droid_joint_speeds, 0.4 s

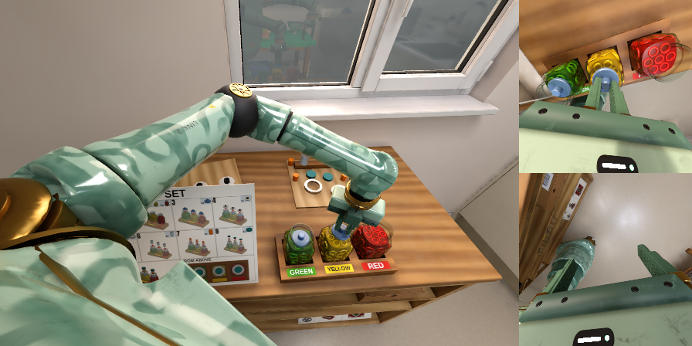R joints 41 85 -43 114 117 -106 61, 358 -444 235, 0 0 -100, 0 -100 0, 110. L joints 91 13 -108 84 114 -84 106, 463 33 158, -1 -1 -100, 18 -98 1, 17. Torso joints 425. Base. Head 36 45. Camera 105 48 645, 57 42 -71, 59 -81 0

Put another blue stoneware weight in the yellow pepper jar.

[0.00, 0.00, 0.00, 0.00, 0.00, 0.00, 0.00, 0.00, -0.11, -0.03, -0.02, -0.09, -0.10, 0.07, -0.05, 0.92, 0.000, 0.000, 0.000, 0.000, 0.00, 0.00]
